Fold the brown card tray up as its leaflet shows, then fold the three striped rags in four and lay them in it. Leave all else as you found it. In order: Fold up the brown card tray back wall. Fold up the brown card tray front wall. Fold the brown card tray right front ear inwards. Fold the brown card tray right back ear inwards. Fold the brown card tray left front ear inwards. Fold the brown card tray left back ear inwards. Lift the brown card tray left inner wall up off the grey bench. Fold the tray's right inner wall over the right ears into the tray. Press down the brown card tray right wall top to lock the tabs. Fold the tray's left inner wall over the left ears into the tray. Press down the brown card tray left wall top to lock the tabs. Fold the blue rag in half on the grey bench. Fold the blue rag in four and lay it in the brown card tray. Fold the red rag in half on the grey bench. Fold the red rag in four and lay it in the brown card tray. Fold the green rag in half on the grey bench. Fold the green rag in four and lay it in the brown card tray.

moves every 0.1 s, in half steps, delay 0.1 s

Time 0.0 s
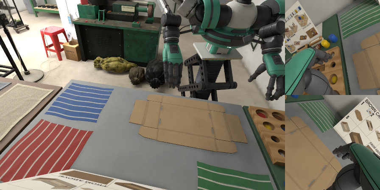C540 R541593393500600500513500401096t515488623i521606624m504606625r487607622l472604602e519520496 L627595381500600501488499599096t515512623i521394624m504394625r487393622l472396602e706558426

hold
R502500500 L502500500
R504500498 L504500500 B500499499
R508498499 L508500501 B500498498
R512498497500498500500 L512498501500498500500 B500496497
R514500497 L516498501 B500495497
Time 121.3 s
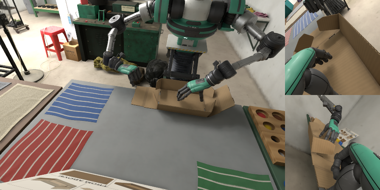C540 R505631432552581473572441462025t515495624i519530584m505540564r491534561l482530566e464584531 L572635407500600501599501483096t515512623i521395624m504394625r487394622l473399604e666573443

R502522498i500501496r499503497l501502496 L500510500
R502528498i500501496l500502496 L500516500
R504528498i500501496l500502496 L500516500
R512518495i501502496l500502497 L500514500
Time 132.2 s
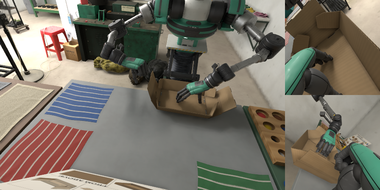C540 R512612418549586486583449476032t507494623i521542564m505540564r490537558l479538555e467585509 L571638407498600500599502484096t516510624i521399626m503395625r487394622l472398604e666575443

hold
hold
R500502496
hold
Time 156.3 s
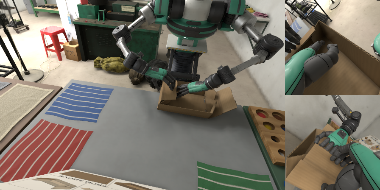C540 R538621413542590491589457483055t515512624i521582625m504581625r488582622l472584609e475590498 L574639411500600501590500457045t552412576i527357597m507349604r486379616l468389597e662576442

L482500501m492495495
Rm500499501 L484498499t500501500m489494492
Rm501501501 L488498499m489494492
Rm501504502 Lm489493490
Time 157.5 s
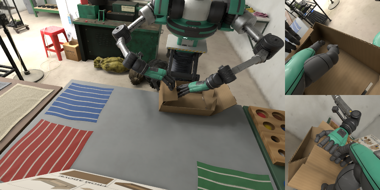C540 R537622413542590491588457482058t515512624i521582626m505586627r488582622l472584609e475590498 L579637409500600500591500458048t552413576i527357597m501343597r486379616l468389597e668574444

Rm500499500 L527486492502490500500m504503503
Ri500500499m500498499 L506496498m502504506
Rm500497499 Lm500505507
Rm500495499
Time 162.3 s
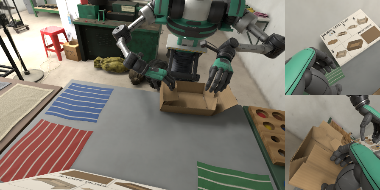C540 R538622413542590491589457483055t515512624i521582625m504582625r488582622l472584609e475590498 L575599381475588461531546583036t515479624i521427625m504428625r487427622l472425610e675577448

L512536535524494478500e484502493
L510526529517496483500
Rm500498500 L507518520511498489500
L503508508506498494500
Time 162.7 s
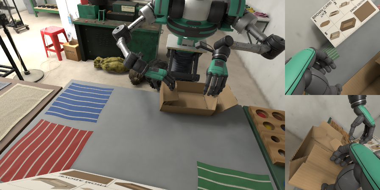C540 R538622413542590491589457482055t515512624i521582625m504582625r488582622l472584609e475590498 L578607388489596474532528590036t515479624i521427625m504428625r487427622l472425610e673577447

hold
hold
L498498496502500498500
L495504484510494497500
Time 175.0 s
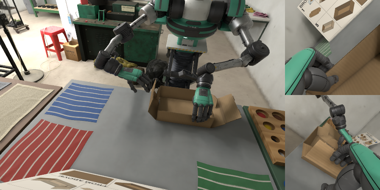C540 R510616400542591493590458486055t515512624i521582626m504582626r488582622l472584609e480581484 L567631369499595469528530591000t515458624i520446625m502448625r488447621l471448610e652585443

R545490491 Lt499469484m503513493
R543494491
R543498493 Lm501512494
R545502491 Lm496509495
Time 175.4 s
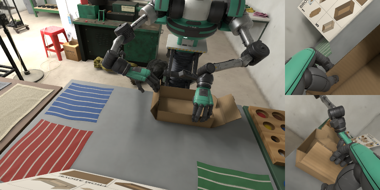C540 R518615399542591493590458486055t515512624i521582626m504582626r488582622l472584609e481582484 L567631368499595469528531591000t516458624i521446625m509447626r488447621l472448610e652585443

R545506491i500500499
R543510491 Lm498511494l504505498
R539512493
R534514494i500501500 Lm500512493
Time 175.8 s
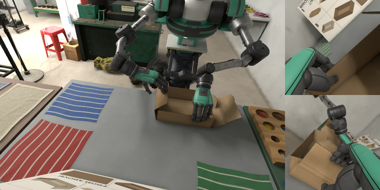C540 R527616397542591493590458486055t515512624i521581625m504581626r488582622l472584609e482584482 L567631369498595469528531591000t515458624i520445625m505447626r488447621l471447610e652585443

R530516494
R526518496 L504516500
R520518495m500501499
R514516497
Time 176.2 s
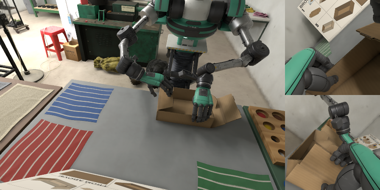C540 R533619396542591493589458486054t515512624i521582625m504580625r488582622l472584609e485586481 L567631369498595469528531591000t515458624i520445625m502447625r488447621l471447610e652585443

R508512497m500503500 Lm503513493l504505498
hold
Rm500502501
Ri500502501 Lt500470485m499511494
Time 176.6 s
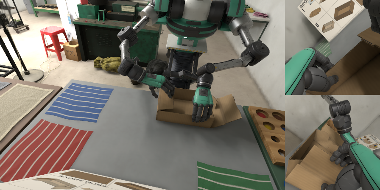C540 R534620396542590493589457486055t515512624i521581625m504582625r488582622l472584609e485586481 L567631369498595469528531591000t515458624i520445625m507447626r488447621l472447610e652585443

hold
hold
R502506498
R504510498 Lm501512493
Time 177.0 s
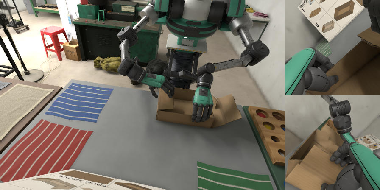C540 R534620396542590493589457486055t515512624i521581626m504583625r488582622l472584609e485586481 L567631369498595469528531591000t515458624i520445625m504447626r488447621l472447610e652585443

R504512498i500502500
R504512498
hold
R502508498m500501501
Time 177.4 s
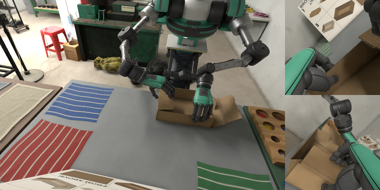C540 R535621396542590493589457486056t515512624i521583626m504582625r488582622l472584609e486587481 L567631369498595468528531591000t516458624i521445625m508447626r488447621l472447610e652585443

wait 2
Ri500499500 L502510496512498499500
L501506492524498496500
Rm500501502 L501502490530498494500e475474484
L501498490528498496500
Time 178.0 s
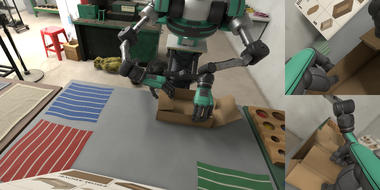C540 R535621396543590492589457486056t515512624i521583626m504582625r488582622l472584609e486587481 L567631368500598478528521594000t516458624i521446625m508447625r488448620l473449609e649583441

L501498492518498497500
hold
hold
hold
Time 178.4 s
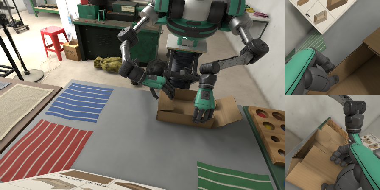C540 R535622396542590493589457486056t515512624i521582626m504583626r488582622l472584609e486587481 L567630368502599489528510596000t516459624i521446625m508447625r488448620l473450609e647581440

Lt499483494i500510496m498507497r500501500l501501500
Rm500500499 Lt500499500i500500501m500501500r500501500l501500500
Lt500501500i500499500m500499500r500499500l500499500
Lt500501500i499498500m501498500r500498500l500498500
Lt500501499i500498499m501498499r500497500
Lt500502499i500497499m501497499r500496500l500497500
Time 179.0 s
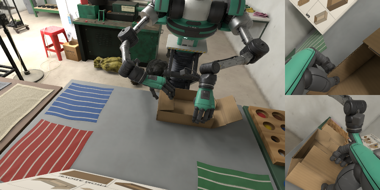C540 R535622396542590493589457486056t515512624i521582626m504583625r488582622l472584609e486587481 L567630367502599489528510596001t516461625i521444625m507446626r488447621l473449609e647581440

Rm500499501 Lt499509499i500492500m500492500r500491500l499488500
Lt499515499i500486500m499489500r500488501l499485500
Rm500498501 Lt499515500i500486501m498487500l500482500
Rm500498500 Lr500489501l500488500
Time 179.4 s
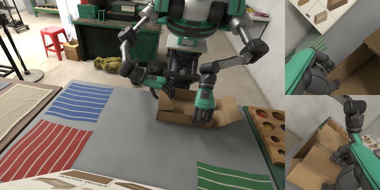C540 R535622396542590493589457486056t515512624i521582626m504583626r488582622l472584609e486587481 L567630367502599489528510596026t515474624i521432625m507434625r488435621l472434609e647581440

Lm499494500l500492500
Li500499500m498497500
hold
Rm500498500
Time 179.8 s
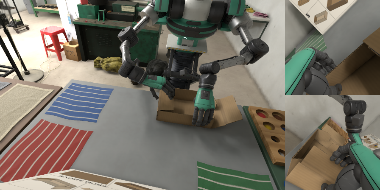C540 R535622396542590493589457486056t515512624i521582626m504582625r488582622l472584609e486587481 L567630367502599489528510596036t515479624i521428625m505428625r488428622l472426609e647581440

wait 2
L500476500
L502454500
L502440500
Rm500498500 L504446506
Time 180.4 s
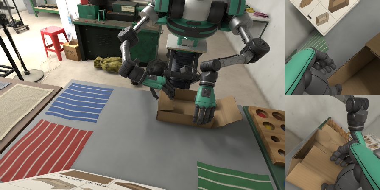C540 R535622396542590493589457486056t515512624i521582626m504582625r488582622l472584609e486587481 L567625367502599489528510596036t515479624i521428625m504428625r488428622l472426609e648578440

L506456526500500502500
L513470549500498506500e544496507
L518480565499498508500e551500509
Rm500497500 L517482569500498506500
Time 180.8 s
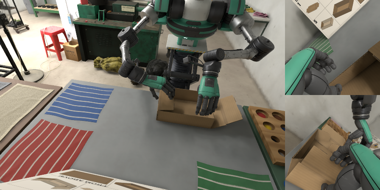C540 R535622396542590493589457486056t515512624i521582626m504582625r488582622l472584609e486587481 L569617374499599488526512596036t515479624i521428625m504428625r488428622l472426609e655577440

L513490573498498504500
L511496579498500502500
L511502583498500502500
L513502583496500502500
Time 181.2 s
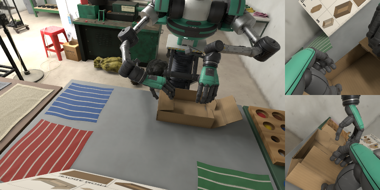C540 R535622396542590493589457486056t515512624i521582626m504582625r488582622l472584609e486587481 L571614387497599486525514596036t515479624i521428625m504428625r488428622l472426609e661578443

L513502583496500500500e527506514
Rm501498500 L511504581496500500500e523504512
L506508567496500500500
L504518554496500498500
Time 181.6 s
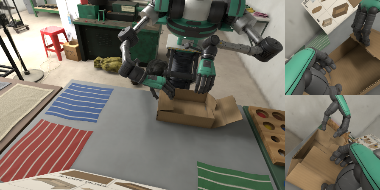C540 R535622396542590493589457486056t515512624i521582626m504582625r488582622l472584609e486587481 L574614405496598482525518595036t515479624i521428625m504428625r488428622l472426609e668581446

L501520546496500498500
L501520542496500498500
L500512526
Rm500498500
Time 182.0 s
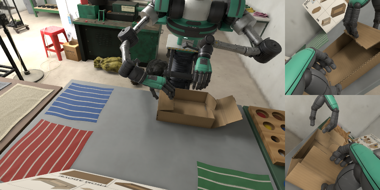C540 R535622396542590493589457486055t515512624i521582626m504582625r488582622l472584609e486587481 L574618414497598479525521594036t515479624i521428625m504428625r488428622l472426609e668584448

L500500502
hold
hold
L500516494
L501530490
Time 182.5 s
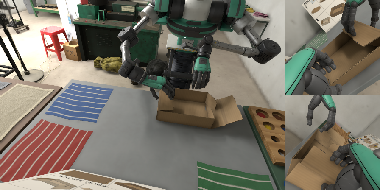C540 R535622396542590493589457486055t515512624i521582626m504582625r488582622l472584609e486587481 L574618415497598479526521594036t515479624i521428625m504428625r488428622l472426609e668584448

Rm500498500 L501540488
L501538490
L499540490e500506504
Rm499498500 L499536490
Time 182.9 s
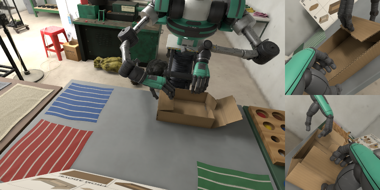C540 R535622396542590493589457486055t515512624i521582626m504582625r488582622l472584609e486587481 L574626413497598480525521594036t515479624i521428625m504428625r488428622l472426609e668586449

L498522494
L500510498
hold
hold
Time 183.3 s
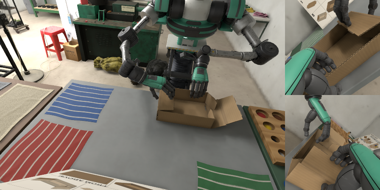C540 R535622396542590493589457486055t515512624i521582626m504582625r488582622l472584609e486587481 L574630412497598479526521594036t515479624i521428625m504428625r488428622l472426609e668587450

hold
Lt500495500i500505500m500505500r500505500l500505500
Rm500498501
Li500505500r500505500l500505500
Lt500496500i500505500m500505500r500505500l500505500
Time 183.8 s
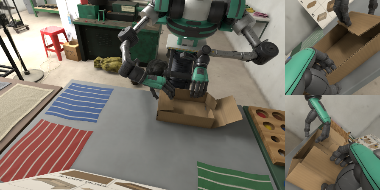C540 R535622396542590493589457486055t515512624i521582626m504582625r488582622l472584609e486587481 L574630412497598479526521594027t515475624i521432625m504432625r488432622l472430609e668587450

Li500505500m500505500r500505500l500505500
Rm501499500 Lt500497500i500505500m500505500r500505500l500506500
Lt500497500i500505500m500505500r500505500l501506500
Lt500496500i500505500m500505500r500505500l501506500
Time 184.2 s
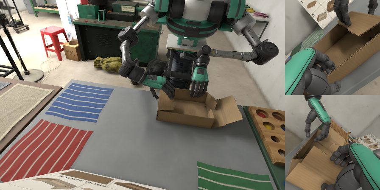C540 R535622396542590493589457486055t515512624i521582626m504581626r488582622l472584609e486587481 L574630412497598479526521594019t515472624i521438625m504438625r488438622l472436609e668587450

Lt500496500i500505500m500505500r500505500l500506500
Lt500496500i500506500m500505500r500506500l500506500
Rm500499499 Lt500496500i500506500m500505500r500506500l500506500
Lt500496500i500506500m500505500r500506500
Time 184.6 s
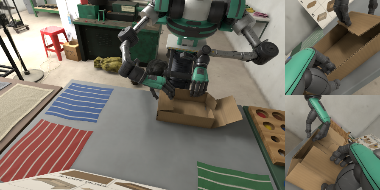C540 R535622396542590493589457486055t515512624i521582626m504582625r488582622l472584609e486587481 L574630411497598479525521594007t515466624i521444626m504444625r488445622l472445610e668587450

Lt500496500i500501499m500505500
Rm499499500 Lt500496500
Lt500496500i500499499m500501500
Lt500495500
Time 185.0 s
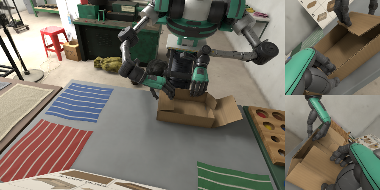C540 R535622396542590493589457486056t515512624i521582626m504582625r488582622l472584609e486587481 L574630411497598479526521594001t515462624i521445625m504447626r488449622l472447609e668587450

Lt500494498i500504499m500503498r500504500l500504500
Lt502481492i499512496m500508496
Lt504470484i498518492m500511494r501506497
Rm500498501 Lt504467482i498518491m501511494r501507496
L500504500i500518491m501512494
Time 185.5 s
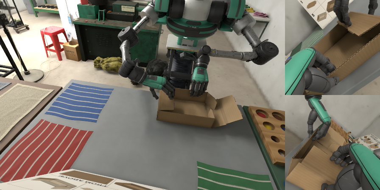C540 R535622396542590493589457486056t515512624i521582626m504582625r488582622l472584609e486587481 L574630412497598479526521594000t515460624i517447625m503449625r488450622l472451610e668587450

L500508498r501506497
L498510498508500499500i497517492m501511495
L498510494518500497500
L499512492524500496500
